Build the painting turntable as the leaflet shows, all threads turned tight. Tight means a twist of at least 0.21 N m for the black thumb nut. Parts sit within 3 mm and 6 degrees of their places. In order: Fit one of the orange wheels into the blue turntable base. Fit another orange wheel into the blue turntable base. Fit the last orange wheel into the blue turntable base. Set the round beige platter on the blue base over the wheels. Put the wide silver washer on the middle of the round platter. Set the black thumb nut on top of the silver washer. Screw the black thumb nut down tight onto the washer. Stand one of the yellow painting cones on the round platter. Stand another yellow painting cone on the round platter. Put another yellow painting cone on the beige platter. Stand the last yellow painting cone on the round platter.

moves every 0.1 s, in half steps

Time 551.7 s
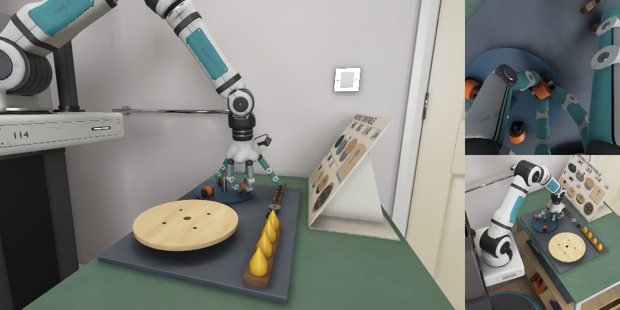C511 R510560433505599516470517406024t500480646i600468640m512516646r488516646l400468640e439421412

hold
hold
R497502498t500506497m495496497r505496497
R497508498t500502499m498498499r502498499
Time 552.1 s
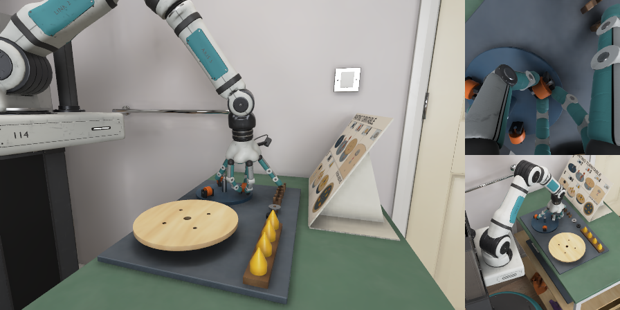C511 R510560433505599516470517406024t500480646i600468640m512516646r488516646l400468640e439422412

Rt500499500m500501500r500501500
Rr500501500
Rm501501500r500501500
R497498501t500499500r499501500
Rt500497500m502503500r498502500
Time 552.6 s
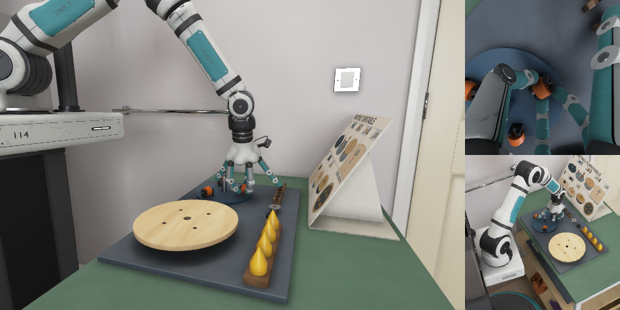C511 R510561433505599516470517406029t500478646i600468640m513518647r487518647l400468640e440422412

R498496499t500494500i504498497m503505500r497505500l496498497
R498482499i508497493l492497493
R498464499i508497493m502503500r498503500l492497493
R498448499i507498494l493498494
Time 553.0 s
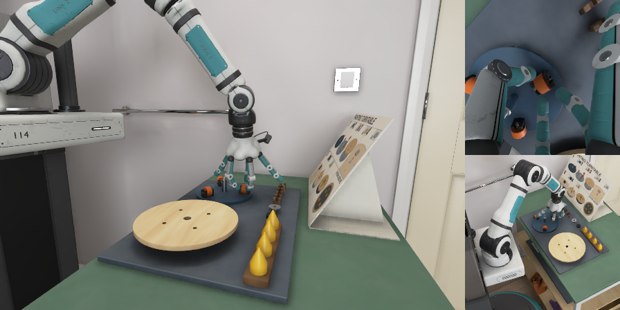C511 R510556433506599516470517406039t500472646i604466637m516522647r484522647l396466637e438420412

R498434499r499501500
R497412501i505498496l495498496
R496396500i504498496l496498496
R498388496i504499497l496499497
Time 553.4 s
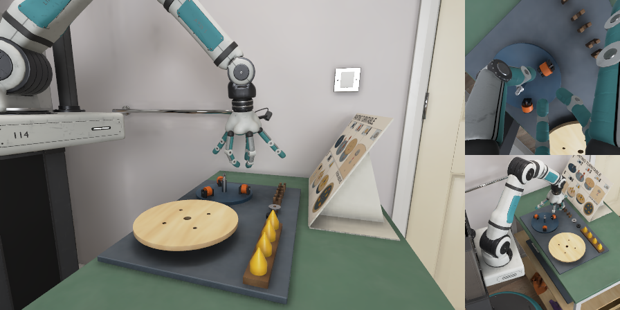C511 R510537433506599516470517406040t500472646i607465634m516523647r483523647l393465634e429412411

R501392491i506498494l496499497
R509416468497500501500i507498494
R517444443496500502500i504499496l496499496
R529470413495500501500i504499496l497499497
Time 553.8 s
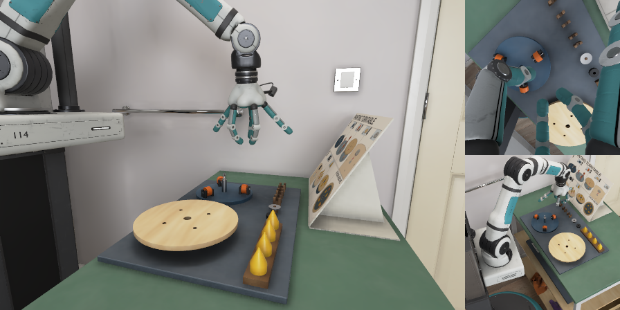C511 R513521424505599514470515406040t500472646i610464632m516523647r483523647l389464631e422406407

R537488392494500503500
R538498381492500502500i502499498
R538500381492500502500
R535498382492500502500
